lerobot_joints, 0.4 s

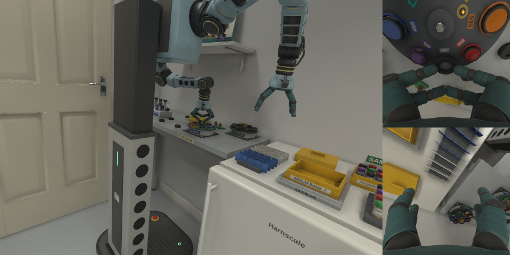R joints 61 120 -86 135 88 -55 -105, 276 -416 1051, 14 9 -99, -51 86 1, 112, tips 19 -66 131, 19 66 131, -19 66 131, -19 -66 131. L joints 35 13 -81 101 23 -100 30, 334 7 902, 20 16 -97, -64 77 -1, 24, tips 19 19 110, 19 -21 110, -19 -8 104, -19 5 103. Torso joints 857. Base. Camera -474 -713 1130, 69 68 -25, 72 -69 11
{"right_j1.pos": 60.8, "right_j2.pos": 120.0, "right_j3.pos": -86.1, "right_j4.pos": 135.4, "right_j5.pos": 87.6, "right_j6.pos": -55.1, "right_j7.pos": -104.8, "right_grip.pos": 100, "right_thumb_x.pos": 18.6, "right_thumb_y.pos": -65.9, "right_thumb_z.pos": 131.1, "right_index_x.pos": 18.6, "right_index_y.pos": 65.7, "right_index_z.pos": 131.2, "right_middle_x.pos": -18.6, "right_middle_y.pos": 65.7, "right_middle_z.pos": 131.2, "right_ring_x.pos": -18.6, "right_ring_y.pos": -65.7, "right_ring_z.pos": 131.2, "left_j1.pos": 34.5, "left_j2.pos": 13.2, "left_j3.pos": -81.5, "left_j4.pos": 100.7, "left_j5.pos": 22.8, "left_j6.pos": -100.3, "left_j7.pos": 30.2, "left_grip.pos": 21, "left_thumb_x.pos": 18.6, "left_thumb_y.pos": 18.7, "left_thumb_z.pos": 109.7, "left_index_x.pos": 18.6, "left_index_y.pos": -21.1, "left_index_z.pos": 110.5, "left_middle_x.pos": -18.6, "left_middle_y.pos": -7.8, "left_middle_z.pos": 103.6, "left_ring_x.pos": -18.6, "left_ring_y.pos": 5.3, "left_ring_z.pos": 103.4, "t1.pos": 856.9, "forward.pos": 0.0, "left.pos": 0.0, "turn_left.pos": 0.0}

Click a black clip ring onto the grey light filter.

{"right_j1.pos": 60.8, "right_j2.pos": 119.9, "right_j3.pos": -86.1, "right_j4.pos": 135.3, "right_j5.pos": 87.6, "right_j6.pos": -55.1, "right_j7.pos": -104.8, "right_grip.pos": 100, "right_thumb_x.pos": 18.6, "right_thumb_y.pos": -65.8, "right_thumb_z.pos": 131.2, "right_index_x.pos": 18.6, "right_index_y.pos": 65.7, "right_index_z.pos": 131.2, "right_middle_x.pos": -18.6, "right_middle_y.pos": 65.7, "right_middle_z.pos": 131.2, "right_ring_x.pos": -18.6, "right_ring_y.pos": -65.7, "right_ring_z.pos": 131.2, "left_j1.pos": 34.1, "left_j2.pos": 13.1, "left_j3.pos": -81.9, "left_j4.pos": 99.1, "left_j5.pos": 22.3, "left_j6.pos": -98.7, "left_j7.pos": 30.0, "left_grip.pos": 8, "left_thumb_x.pos": 18.6, "left_thumb_y.pos": 8.7, "left_thumb_z.pos": 103.7, "left_index_x.pos": 18.6, "left_index_y.pos": -4.1, "left_index_z.pos": 98.5, "left_middle_x.pos": -18.6, "left_middle_y.pos": -6.5, "left_middle_z.pos": 102.5, "left_ring_x.pos": -18.6, "left_ring_y.pos": 3.9, "left_ring_z.pos": 102.4, "t1.pos": 856.8, "forward.pos": 0.0, "left.pos": 0.0, "turn_left.pos": 0.0}
